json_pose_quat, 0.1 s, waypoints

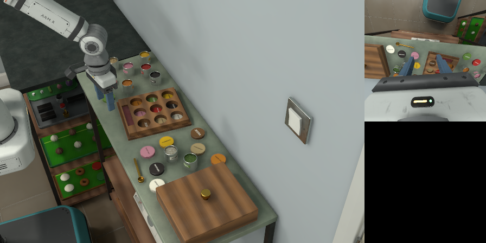R 429 -133 230, 0 0 -100, -28 96 0, 58. Base. Camera 319 -1281 1186, 22 70 -68, 94 -33 -4
{"arm": {"position": [0.429, -0.133, 0.230], "rotation": [0.001, 0.143, -0.990, 0.002], "gripper": 0.058}, "base": [0.000, 0.000, 0.000]}

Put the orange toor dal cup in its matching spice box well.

{"arm": {"position": [0.458, -0.050, 0.221], "rotation": [0.001, 0.203, -0.979, 0.003]}}
